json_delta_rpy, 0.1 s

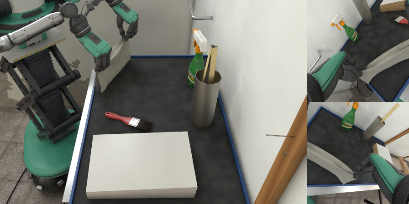R 495 33 132, -10 -4 -99, 92 37 -10, 0, tips 16 37 125, 23 50 125, 4 48 125, -13 47 122, -28 49 109. L 416 225 136, -9 -3 -100, -92 -37 10, 0, tips 15 -36 125, 21 -49 125, 4 -49 124, -13 -47 122, -27 -49 110. Camera 1230 -458 761, -51 53 -68, 72 70 0

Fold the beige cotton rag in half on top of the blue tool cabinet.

{"right": {"position": {"x": 12.4, "y": 5.1, "z": -6.5}, "rotation": {"roll": -0.4, "pitch": 1.0, "yaw": -0.1}}, "left": {"position": {"x": 13.5, "y": 5.6, "z": -5.1}, "rotation": {"roll": -0.6, "pitch": 1.3, "yaw": 0.0}}}
